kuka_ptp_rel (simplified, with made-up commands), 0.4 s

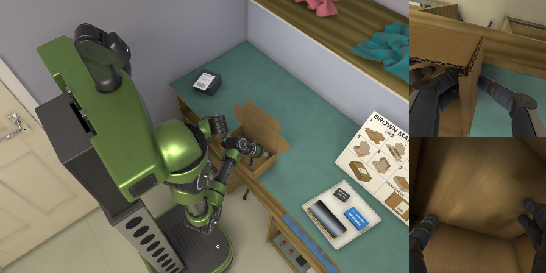R joints -30 -5 98 -36 -67 -89, 490 -29 780, 26 28 -92, -70 72 2, 117, tips 0 -66 146, 12 70 145, -12 65 147. L joints -28 -8 106 -34 -102 -56, 434 109 794, 30 -13 -94, -9 98 -17, 4, tips 0 6 142, 12 -14 145, -12 -15 145. Torso joints 640. Base. Camera -48 -636 2121, 25 52 -82, 82 -57 -11

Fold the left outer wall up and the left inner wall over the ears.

R: PTP_REL {A1 0.03, A2 0.01, A3 0.25, A4 0.00, A5 0.02, A6 -0.27}
R: GRIP(114.7)
L: PTP_REL {A1 0.26, A2 0.08, A3 -0.15, A4 0.06, A5 0.36, A6 -0.35}
L: GRIP(0.0)
L: SET_thumb({thumb_x 0.0, thumb_y -4.3, thumb_z -2.6})
L: SET_index({index_x 0.0, index_y 4.0, index_z -1.7})
L: SET_middle({middle_x 0.0, middle_y 5.4, middle_z -2.1})
